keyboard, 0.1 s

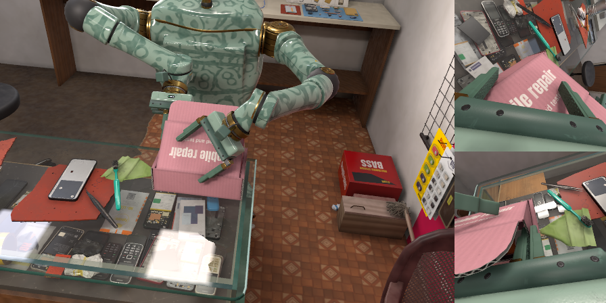R -129 565 844, -8 57 -82, -99 2 11, 3. L -52 561 752, -72 69 -1, -51 -52 69, 108. Base. Camera 661, 3 58 81, 100 -6 0

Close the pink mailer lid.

R> z15
